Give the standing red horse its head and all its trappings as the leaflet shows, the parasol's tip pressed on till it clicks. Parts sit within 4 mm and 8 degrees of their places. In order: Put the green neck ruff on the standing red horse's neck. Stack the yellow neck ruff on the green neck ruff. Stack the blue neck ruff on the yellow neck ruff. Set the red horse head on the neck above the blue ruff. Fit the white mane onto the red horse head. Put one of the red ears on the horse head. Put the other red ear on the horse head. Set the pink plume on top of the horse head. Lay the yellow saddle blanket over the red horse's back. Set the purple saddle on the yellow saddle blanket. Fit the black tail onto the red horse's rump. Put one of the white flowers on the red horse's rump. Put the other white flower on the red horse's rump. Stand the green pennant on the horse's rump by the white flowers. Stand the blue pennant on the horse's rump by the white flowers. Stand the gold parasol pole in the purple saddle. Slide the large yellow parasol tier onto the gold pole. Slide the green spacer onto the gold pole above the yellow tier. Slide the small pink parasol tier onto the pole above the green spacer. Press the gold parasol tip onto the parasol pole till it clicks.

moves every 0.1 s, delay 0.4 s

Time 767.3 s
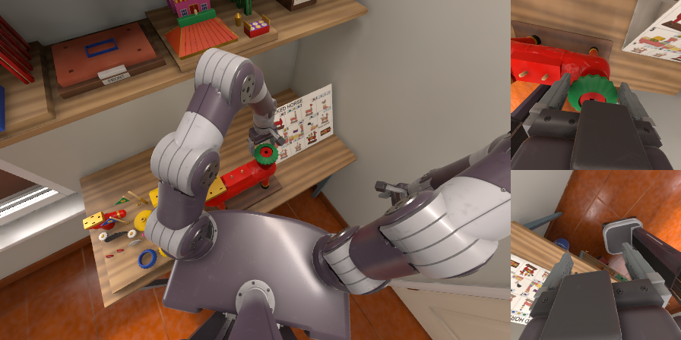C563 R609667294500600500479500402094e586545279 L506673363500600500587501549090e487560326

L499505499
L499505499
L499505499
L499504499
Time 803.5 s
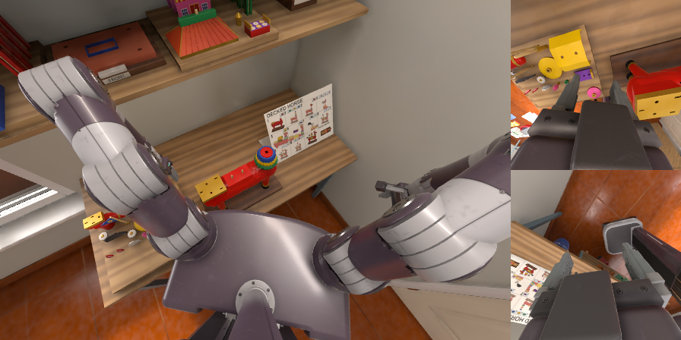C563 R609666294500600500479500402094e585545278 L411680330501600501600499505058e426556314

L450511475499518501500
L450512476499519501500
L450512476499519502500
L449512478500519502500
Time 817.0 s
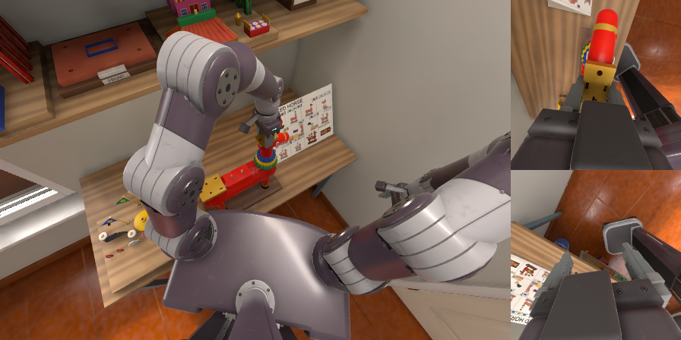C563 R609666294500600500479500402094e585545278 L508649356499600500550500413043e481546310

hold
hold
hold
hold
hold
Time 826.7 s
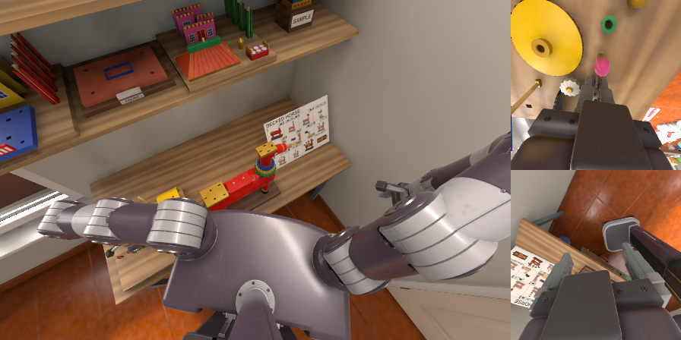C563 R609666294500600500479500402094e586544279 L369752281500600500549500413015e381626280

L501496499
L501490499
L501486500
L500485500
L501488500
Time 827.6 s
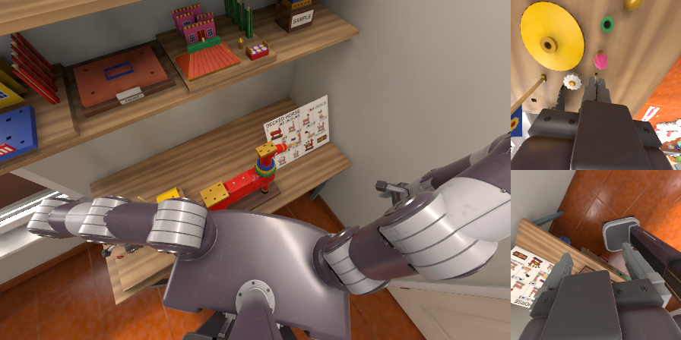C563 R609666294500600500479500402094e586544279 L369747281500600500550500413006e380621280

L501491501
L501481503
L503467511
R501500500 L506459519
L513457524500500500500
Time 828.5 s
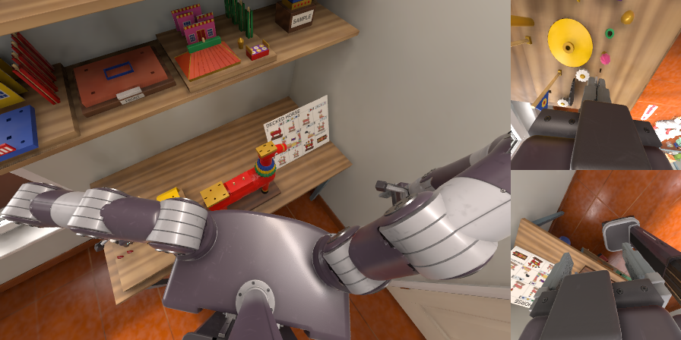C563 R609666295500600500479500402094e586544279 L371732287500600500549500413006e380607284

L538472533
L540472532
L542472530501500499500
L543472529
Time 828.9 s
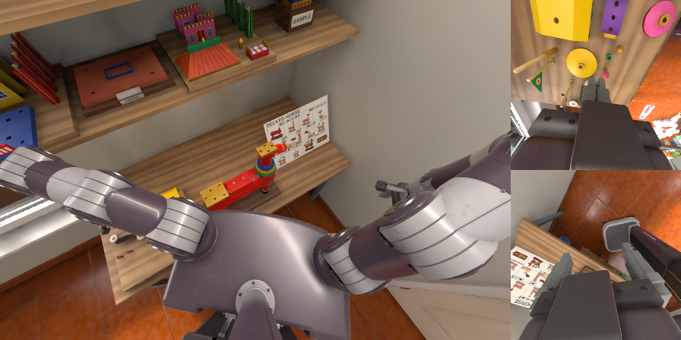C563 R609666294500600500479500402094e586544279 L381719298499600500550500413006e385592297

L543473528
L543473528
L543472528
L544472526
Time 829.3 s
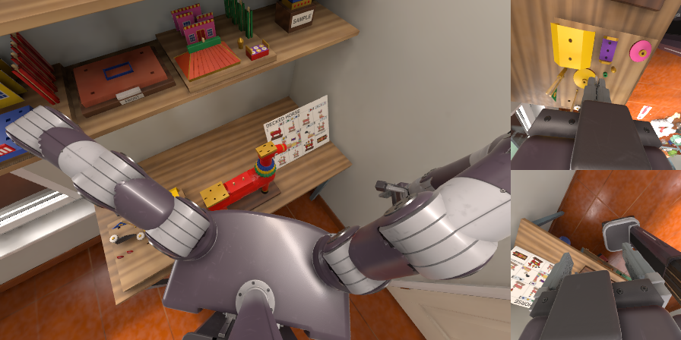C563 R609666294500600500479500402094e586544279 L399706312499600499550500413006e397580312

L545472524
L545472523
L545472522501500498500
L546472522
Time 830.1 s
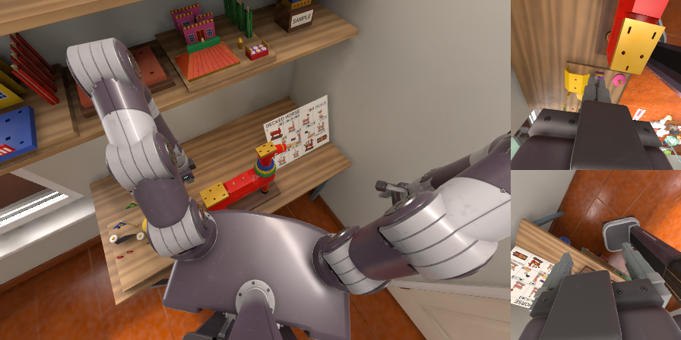C563 R609666294500600500479500402094e585544278 L436682334499600500550501413006e436557328

L549472517
L549472515
R499499499 L549472514
L549472513
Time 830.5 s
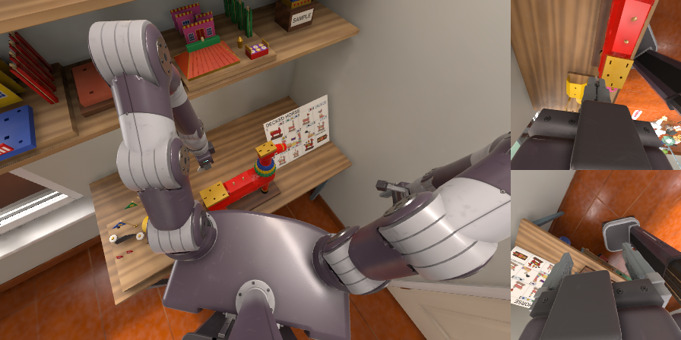C563 R609665294500600500479500402094e585544278 L455670342499600500550501413006e455547322

L549472512
L550473510
L549478507499500498500
L543487504
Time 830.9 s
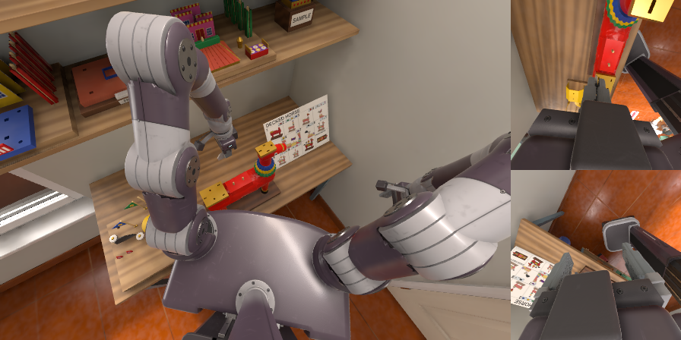C563 R609665294500600500479500402094e585544278 L475658349498600500550501413006e467541314

L534497502
L520508501
L508514501
L501511500
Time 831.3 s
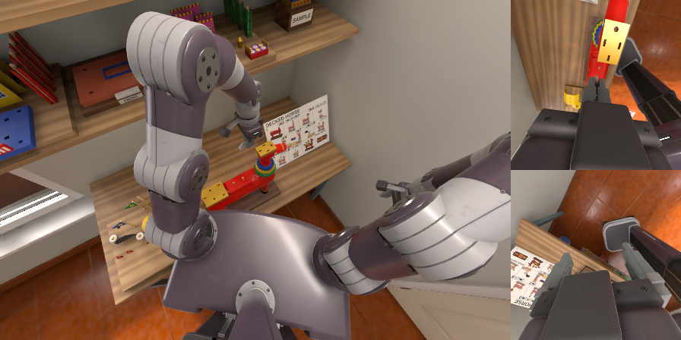C563 R609665294500600500479500402094e585544278 L496648353499600500550500413006e475540310

hold
hold
hold
hold
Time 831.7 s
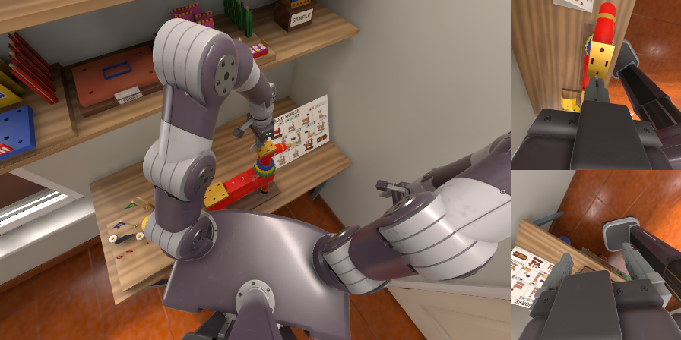C563 R609665294500600500479500402094e584544278 L503652354499600499550500413003e480543312

hold
hold
L498499498
hold
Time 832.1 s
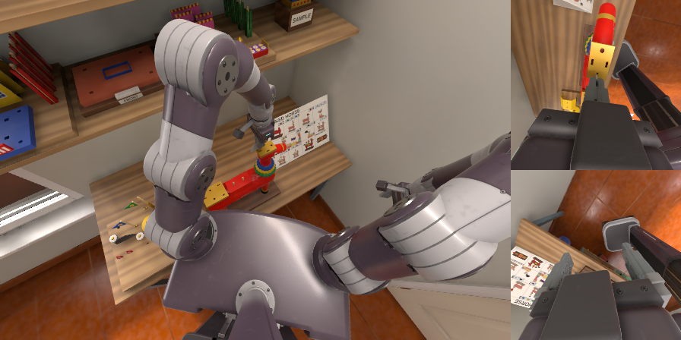C563 R609665294500600500479500402094e585544278 L504652354500600500550500413003e481544313

hold
hold
hold
hold
hold
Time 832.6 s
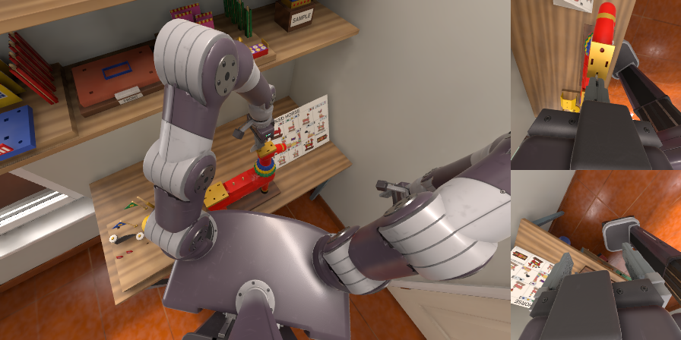C563 R609665294500600500479500402094e585544278 L503652353500600500550500413003e480543312

hold
L499500499
L499502498499499501500
L500504498
L500505499
L499504499
L498504499
L498504498
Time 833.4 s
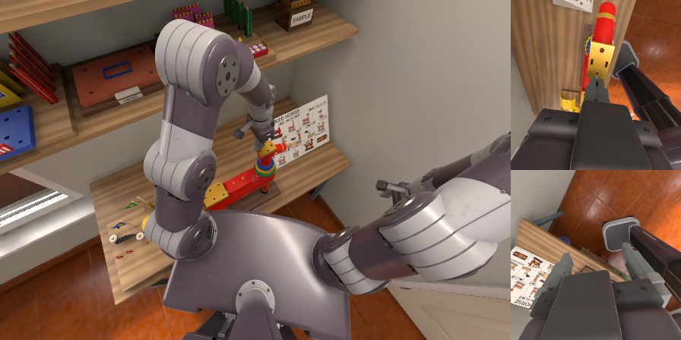C563 R609665294500600500479500402094e585544278 L503653353499600499550499414003e481544313

L499504499
L499504499
L499504499
L498503499
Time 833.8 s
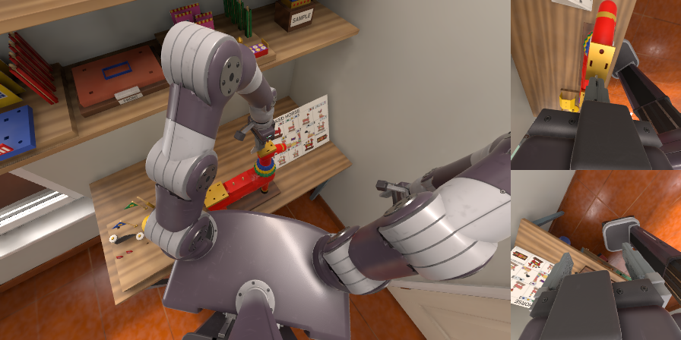C563 R609665294500600500479500402094e585544278 L504655353499600499550499414003e482545314

L499499499
hold
L499499499
hold
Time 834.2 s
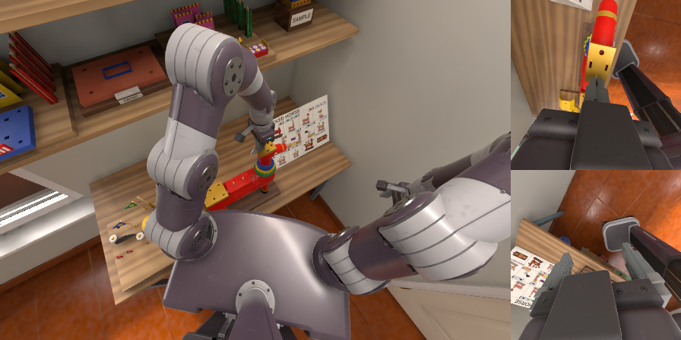C563 R609665294500600500479500402094e585544278 L504657353499600499550499414003e482546315

hold
hold
L498499499500500500510
hold
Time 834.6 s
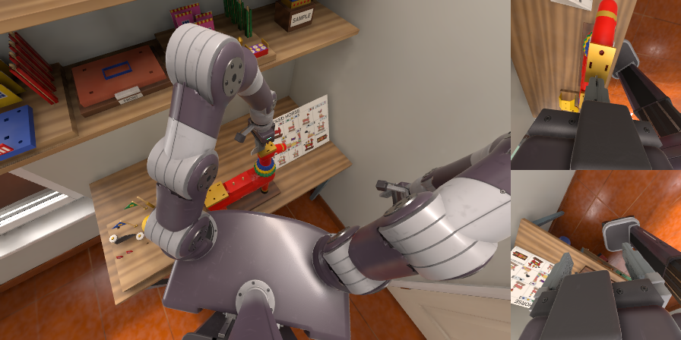C563 R609665294500600500479500402094e585544278 L504657353499600499550499414003e482546315

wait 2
L499491499
L498481499
L495471498
L490466497
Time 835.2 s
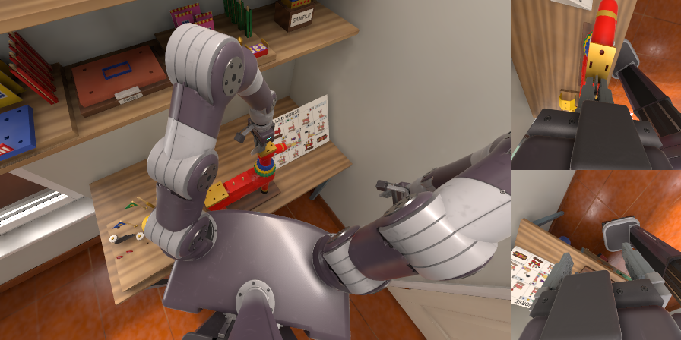C563 R609665294500600500479500402094e585544278 L504657353499600499550499414013e482546315

L477475496
L463487495
L453501493500500500500
L447510492
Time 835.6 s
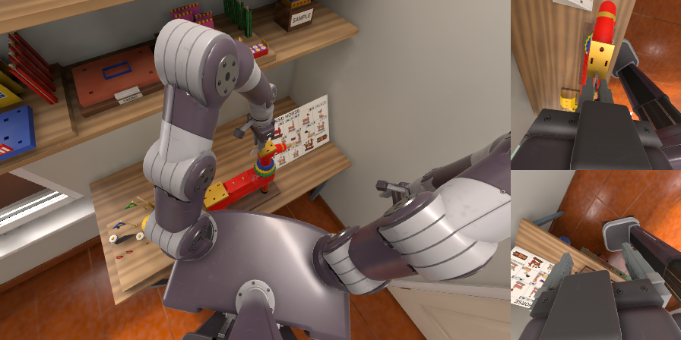C563 R609665294500600500479500402094e584544278 L503650353499600499550500414013e480542311

L447518489
L449523487
L451527487
L452529486
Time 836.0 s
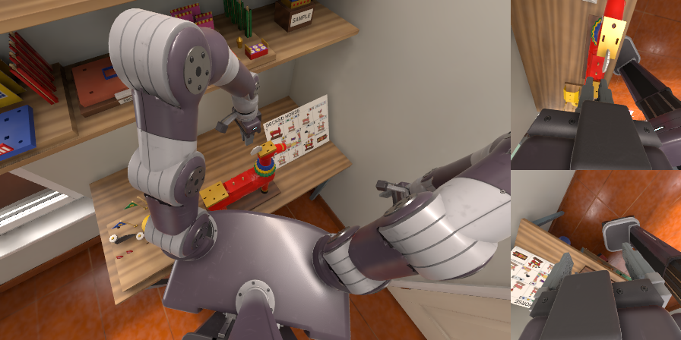C563 R609665294500600500479500402094e585544278 L490644352500600499550499414013e471537306

L452528484
L452528483
L453529481
L454529478
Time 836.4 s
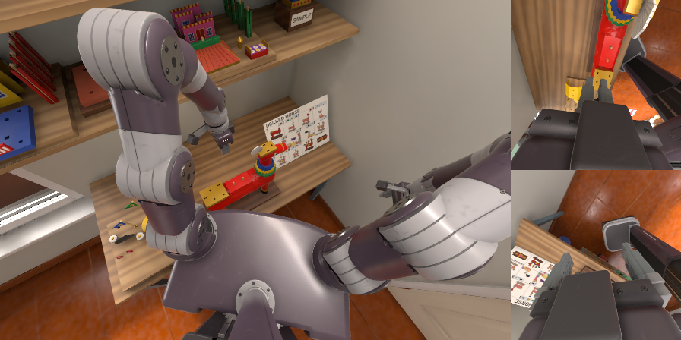C563 R609665294500600500479500402094e585544278 L469653347500600499550499414013e463538309

L454528477
L454528477
L455529476501500502500
L456528475
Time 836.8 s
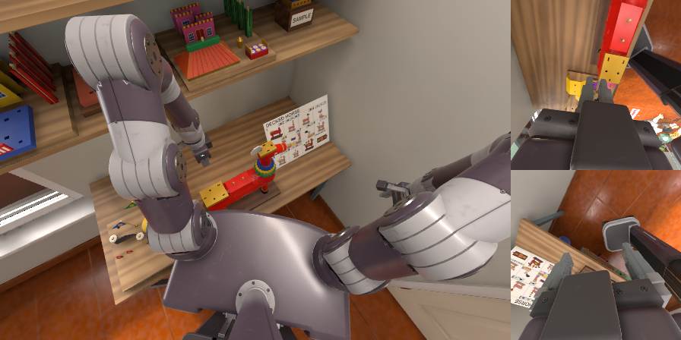C563 R609665294500600500479500402094e585544278 L450665340501600499550499414013e453543316

L457527474
L457525474
L458525472
L458525471
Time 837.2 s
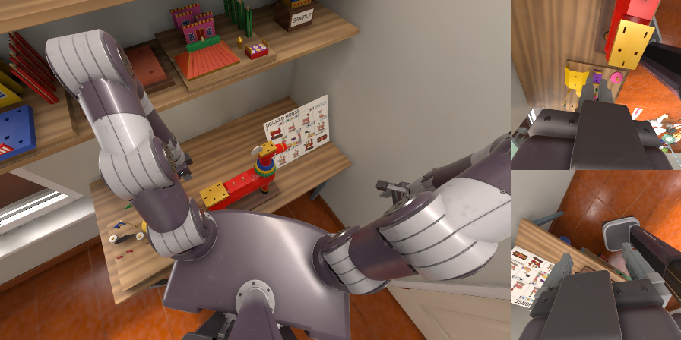C563 R609665294500600500479500402094e585544278 L431677331500600499550499414013e436551321

L459525472
L458527472
L458527472
L459526471
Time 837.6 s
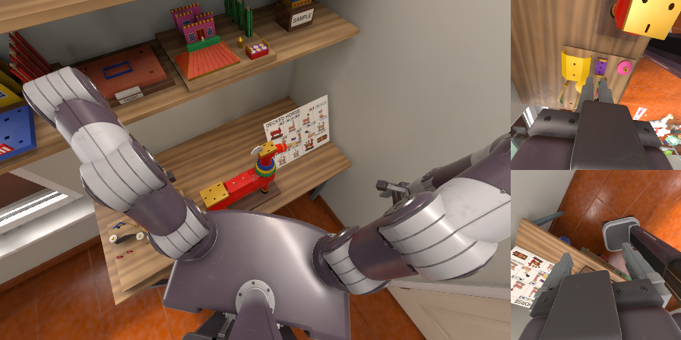C563 R609665294500600500479500402094e585544278 L414690320500600500550500414013e420563314

L461526470
L462527469
L462527468
L463525469
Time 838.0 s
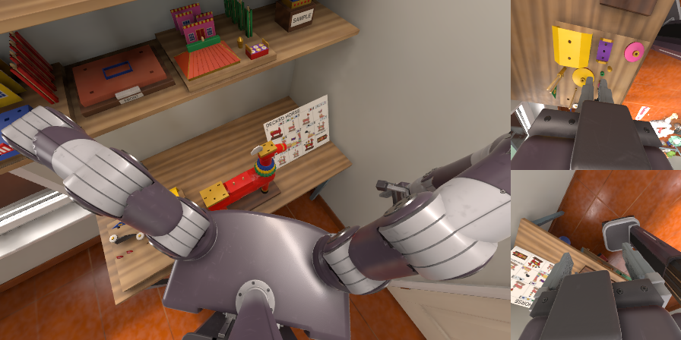C563 R609665294500600500479500402094e585544278 L397702308501600500550500414013e404575304

L472519477
L482511486
L486507491
L489507491499500501500
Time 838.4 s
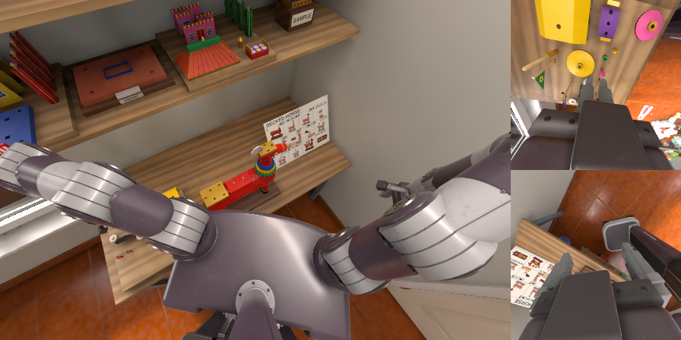C563 R609665294500600500479500402094e585544278 L382713296501600500550500414013e389587293

L490507491
L489507491
L487508490
L478514483
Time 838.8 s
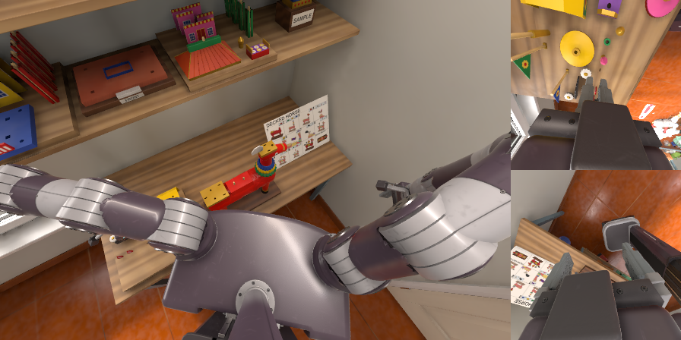C563 R609665294500600500479500402094e586544279 L373720289500600500550500414013e382593287

Re499500499 L468522475501500499500
L465527471
L466529473
L477524481
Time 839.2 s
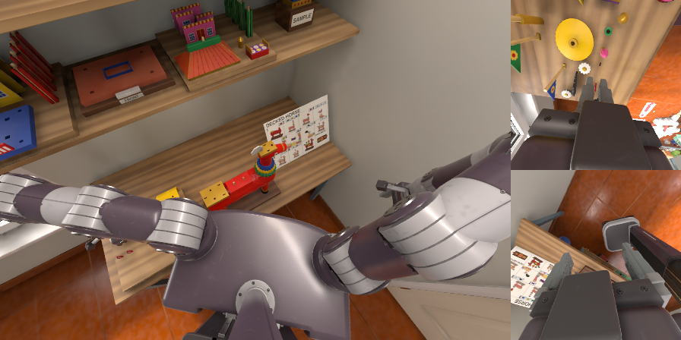C563 R609665294500600500479500402094e585544279 L369723284499600499550500414013e380597284

L492520491
L498511497
hold
hold
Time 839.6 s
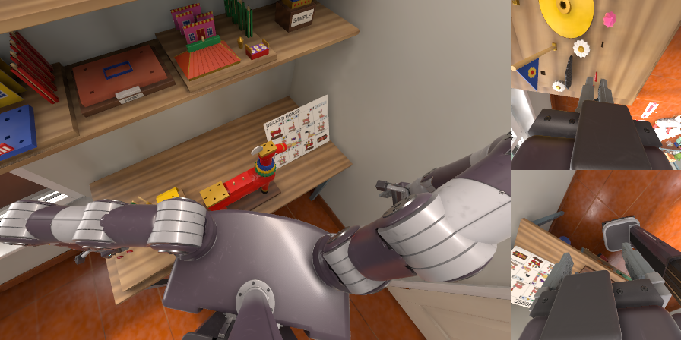C563 R609665295500600500479500402094e585544278 L355735274501600500550500414013e378611274

hold
hold
hold
L502499500
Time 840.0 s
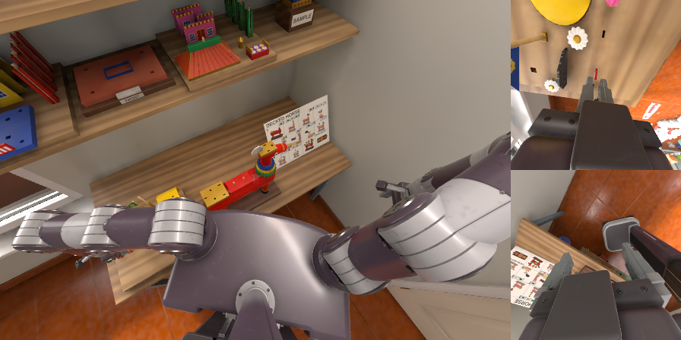C563 R609665294500600500479500402094e585544278 L353740271500600500550500414013e379618272

L503499501
hold
hold
hold
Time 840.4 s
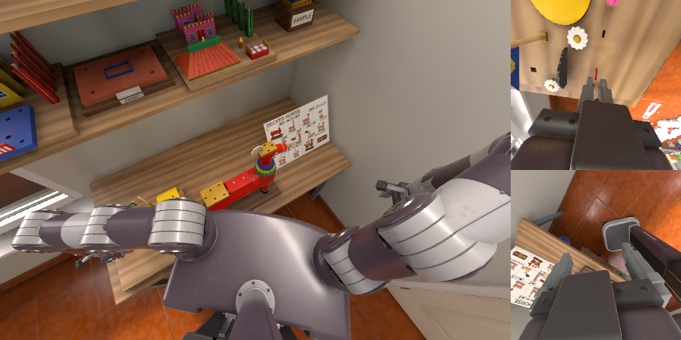C563 R609665295500600500479500402094e585544279 L353740271500600500550500414013e379618272

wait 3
L501506500
L501513500500501500500
L501520501
L501522501
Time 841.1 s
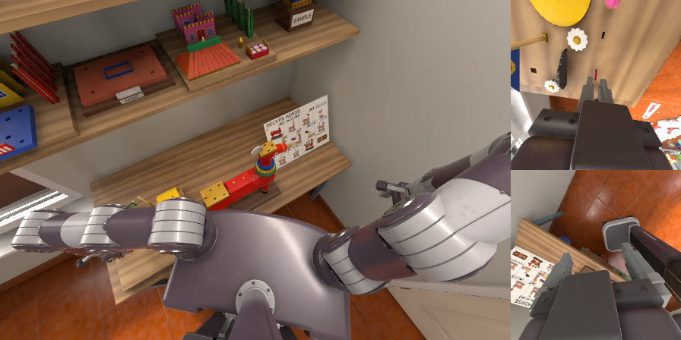C563 R609665295500600500479500402094e585544278 L353740272500600500550500414013e379618272

L501519500
L501512500
L501505500
hold
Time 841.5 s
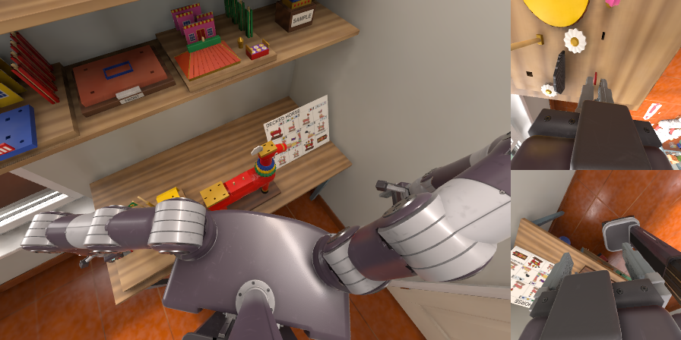C563 R609665295500600500479500402094e585544278 L353746272500600500549500413013e380624272

hold
L500499500500500500487
hold
hold
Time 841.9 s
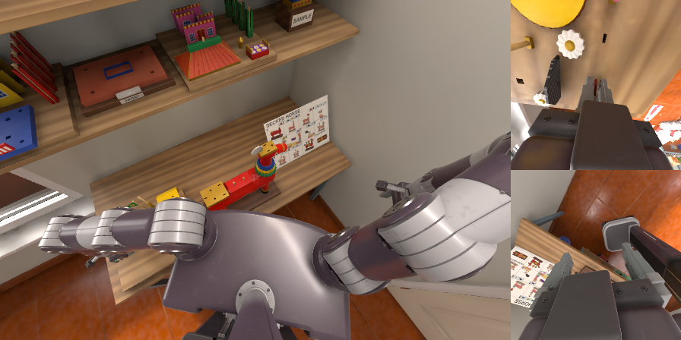C563 R609665294500600500479500402094e585544278 L354752272500600500549500413013e381630272

hold
L501498500
L501493500
L501487500
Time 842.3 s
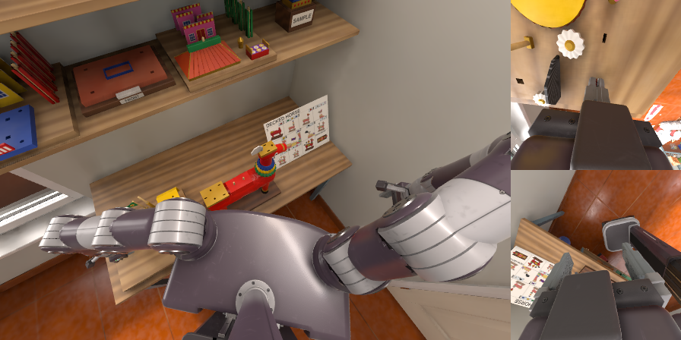C563 R609665295500600500479500402094e585544278 L353752272500600500549500413003e381630272

L501485500
L501486500
L501491500
hold
hold
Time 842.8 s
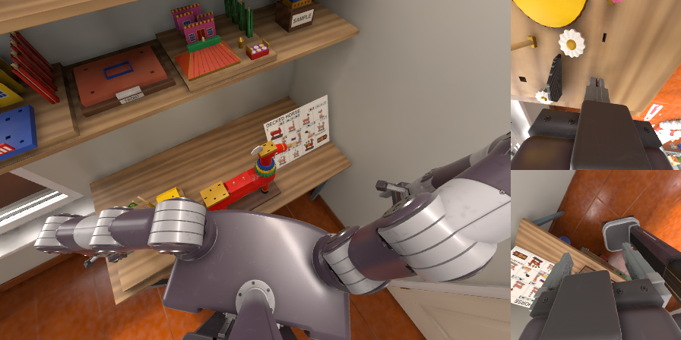C563 R609665294500600500479500402094e585544278 L353749272500600500549500413003e380627272

L500499500
L500497500
L500491501
L500483504
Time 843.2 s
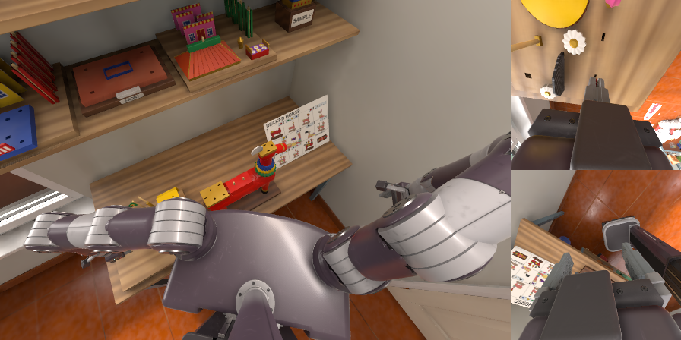C563 R609665295500600500479500402094e585544278 L354746272500600500549500413003e380623272

L501476513
L502471524
L510470533
L519469537
L527470536
